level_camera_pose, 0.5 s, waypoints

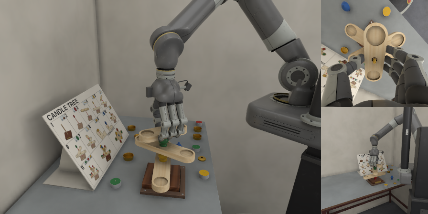R 21 333 692, 1 100 -1, 48 -1 -88, 51, tips 0 -38 176, 30 36 178, 0 36 178, -30 37 178. Base. Camera 544, 1 34 94, 100 -3 0
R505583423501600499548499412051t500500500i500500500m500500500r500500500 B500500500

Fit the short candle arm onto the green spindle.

R505583423501600499548499412094t500469506i500553499m500527504r500553499 B501500501
